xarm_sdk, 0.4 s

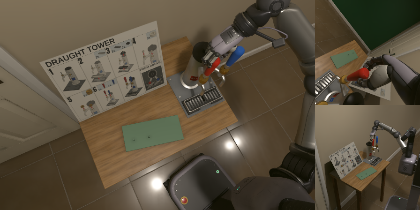R 500 -100 1142, 0 0 -100, 16 99 0, 31, tips 12 17 104, 20 61 105, 5 60 105, -9 34 55. Base. Camera 371 255 1668, 21 -24 -95, -60 -80 7
arm.set_servo_cartesian([500.1, -99.6, 1142.1, 179.9, 0.0, 170.7])
arm.set_gripper_position(322)
arm.move_thumb(12.5, 17.3, 104.4)
arm.move_index(19.9, 60.6, 105.2)
arm.move_middle(5.5, 60.4, 105.0)
arm.move_ring(-8.8, 33.7, 55.1)
base.move(0.0, 0.0, 0.0)

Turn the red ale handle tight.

arm.set_servo_cartesian([499.8, -99.2, 1141.5, 180.2, -0.2, 151.1])
arm.set_gripper_position(132)
arm.move_thumb(13.6, 28.5, 102.5)
arm.move_index(18.9, 55.0, 104.2)
arm.move_middle(5.5, 54.7, 103.3)
arm.move_ring(-8.8, 33.7, 53.1)
